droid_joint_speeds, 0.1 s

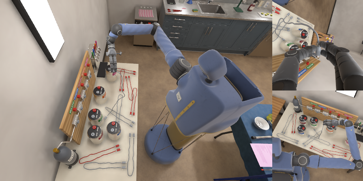R joints 111 95 -95 115 -63 53 46, 551 -457 594, 12 85 -51, -1 52 86, 9, tips 0 -15 176, 15 13 178, -15 20 177. Torso joints 818. Base. Camera 657 349 1460, -21 -53 -82, -95 29 6

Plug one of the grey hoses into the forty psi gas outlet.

[0.10, 0.07, 0.25, 0.02, -0.04, 0.01, 0.51, 1.00, 0.000, 0.000, 0.000, 0.000, 0.000, 0.000, 0.000, 0.000, 0.000, 0.000, 0.000, 0.000, 0.00]
